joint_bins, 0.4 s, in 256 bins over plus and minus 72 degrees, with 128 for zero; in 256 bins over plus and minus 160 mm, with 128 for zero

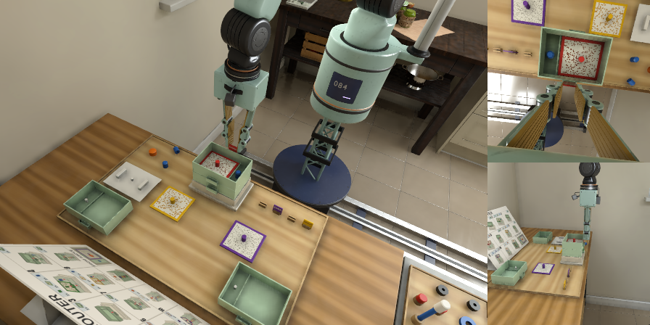R joints 17 44 112 0 25 -16, 718 -207 162, 0 0 -100, 0 -100 0, 29. Torso joints 259. Base. Camera 1316 78 784, -63 -26 -73, -47 88 9

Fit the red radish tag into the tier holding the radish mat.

128 129 128 129 125 127 32 128 128 128 128
